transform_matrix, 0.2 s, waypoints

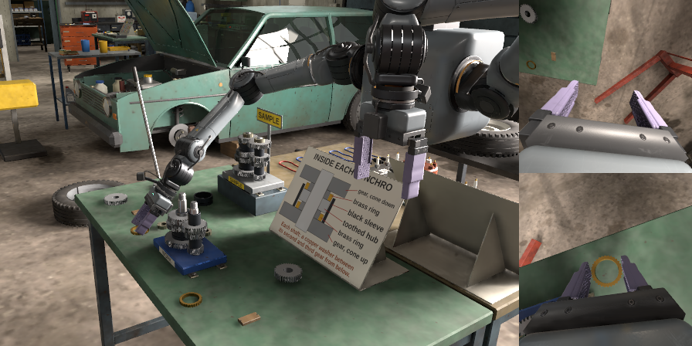R 614 -511 44, 63 -12 -77, -19 -98 0, 56. L 500 343 446, 0 0 -100, 0 100 0, 94. Base. Camera 1099 861 732, -53 -78 -34, -83 56 1
right matrix: 0.753 -0.187 0.631 0.614 -0.143 -0.982 -0.122 -0.511 0.642 0.002 -0.766 0.044; gripper: 0.056
left matrix: -1.000 0.000 0.000 0.500 0.000 1.000 0.000 0.343 0.000 0.000 -1.000 0.446; gripper: 0.094
base: 0.000 0.000 0.000

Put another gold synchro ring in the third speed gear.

right matrix: 0.754 -0.186 0.630 0.611 -0.143 -0.983 -0.120 -0.504 0.641 0.000 -0.767 0.083; gripper: 0.046
